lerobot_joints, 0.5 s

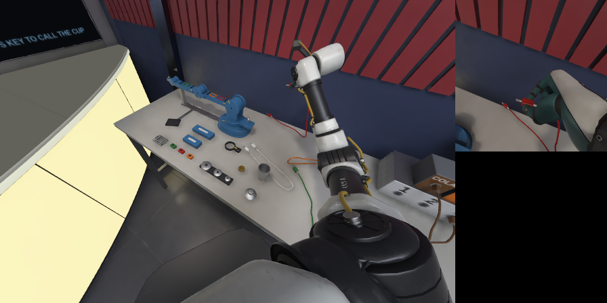R joints 39 51 90 24 -82 58, 554 -586 278, 42 8 -90, 50 -85 16, 1, tips 16 36 124, 16 59 125, 7 45 63, -10 43 56, -22 42 51. Torso joints 353. Base. Head -25 48. Camera 79 -39 600, 58 -28 -76, -42 -91 1
{"j1.pos": 39.1, "j2.pos": 50.7, "j3.pos": 90.0, "j4.pos": 23.8, "j5.pos": -82.0, "j6.pos": 58.0, "grip.pos": 1, "thumb_x.pos": 16.5, "thumb_y.pos": 35.8, "thumb_z.pos": 123.6, "index_x.pos": 16.1, "index_y.pos": 59.1, "index_z.pos": 124.9, "middle_x.pos": 6.8, "middle_y.pos": 44.8, "middle_z.pos": 62.8, "ring_x.pos": -10.2, "ring_y.pos": 43.3, "ring_z.pos": 55.9, "little_x.pos": -22.1, "little_y.pos": 42.1, "little_z.pos": 50.9, "t1.pos": 352.7, "forward.pos": 0.0, "left.pos": 0.0, "turn_left.pos": 0.0, "pan.pos": -25.0, "tilt.pos": 48.0}

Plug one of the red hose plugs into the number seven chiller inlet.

{"j1.pos": 45.2, "j2.pos": 54.0, "j3.pos": 98.9, "j4.pos": 18.9, "j5.pos": -89.7, "j6.pos": 61.0, "grip.pos": 0, "thumb_x.pos": 17.5, "thumb_y.pos": 48.7, "thumb_z.pos": 119.6, "index_x.pos": 17.7, "index_y.pos": 45.2, "index_z.pos": 119.9, "middle_x.pos": 6.8, "middle_y.pos": 45.8, "middle_z.pos": 61.8, "ring_x.pos": -10.7, "ring_y.pos": 43.7, "ring_z.pos": 55.4, "little_x.pos": -22.1, "little_y.pos": 42.1, "little_z.pos": 49.9, "t1.pos": 352.7, "forward.pos": 0.1, "left.pos": 0.1, "turn_left.pos": 0.0, "pan.pos": -25.0, "tilt.pos": 48.0}
